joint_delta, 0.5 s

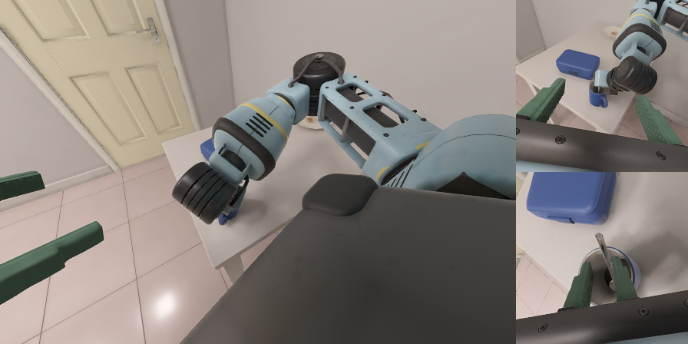R joints -51 146 75 132 -120 108 163, 456 -197 109, 49 -41 -77, -83 -48 -28, 25. L joints 90 25 -27 138 -102 82 10, 394 19 334, 27 -87 -42, -96 -24 -12, 93. Torso joints 329. Camera 194 -57 479, 47 -49 -74, -72 -70 0

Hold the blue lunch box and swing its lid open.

R527496587506581546479563 L420462423409417423383469 T499
